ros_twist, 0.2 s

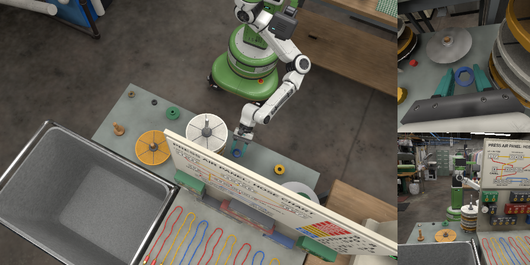R 881 219 85, 79 7 -61, 9 -100 0, 45. Base. Camera 1382 263 1548, -33 -17 -93, -44 90 -1

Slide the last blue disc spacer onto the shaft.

twist: {linear: {x: -0.028, y: 0.005, z: 0.237}, angular: {x: 0.00, y: 0.00, z: 0.20}}
gripper: {position: 0.035}
cmd_vel: {linear: {x: 0.000, y: 0.000}, angular: {z: 0.00}}
